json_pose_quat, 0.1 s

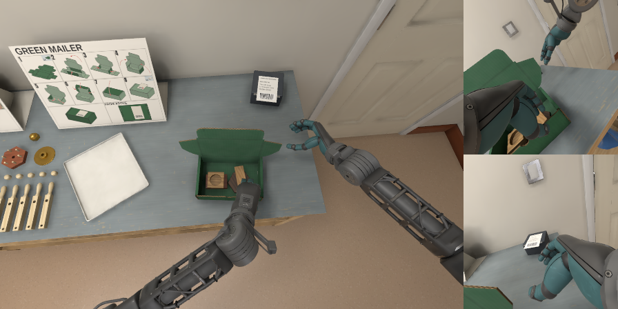R 539 -198 949, 20 76 -62, 96 -26 -1, 56, tips 15 12 125, 21 82 126, 4 82 125, -12 83 122. L 347 -58 914, 18 -4 -98, -96 22 -18, 26, tips 15 -26 124, 21 -67 125, 4 -67 125, -12 -68 121. Base. Head 0 69. Camera 216 0 1616, 36 0 -93, 0 -100 0
{"right": {"position": [0.539, -0.198, 0.949], "rotation": [0.267, -0.716, -0.545, -0.345], "gripper": 0.056, "thumb": [0.015, 0.012, 0.125], "index": [0.021, 0.082, 0.126], "middle": [0.004, 0.082, 0.125], "ring": [-0.012, 0.083, 0.122]}, "left": {"position": [0.347, -0.058, 0.914], "rotation": [0.055, -0.619, 0.780, -0.072], "gripper": 0.026, "thumb": [0.015, -0.026, 0.124], "index": [0.021, -0.067, 0.125], "middle": [0.004, -0.067, 0.125], "ring": [-0.012, -0.068, 0.121]}, "base": [0.000, 0.000, 0.000], "head": [-0.001, 1.200]}

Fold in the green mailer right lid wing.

{"right": {"position": [0.539, -0.195, 0.949], "gripper": 0.055, "thumb": [0.015, 0.011, 0.125], "middle": [0.004, 0.083, 0.125], "ring": [-0.013, 0.083, 0.122]}, "left": {"position": [0.348, -0.058, 0.910], "gripper": 0.020, "thumb": [0.015, -0.031, 0.124], "index": [0.021, -0.062, 0.125], "middle": [0.004, -0.062, 0.125], "ring": [-0.012, -0.063, 0.121]}, "head": [0.002, 1.199]}
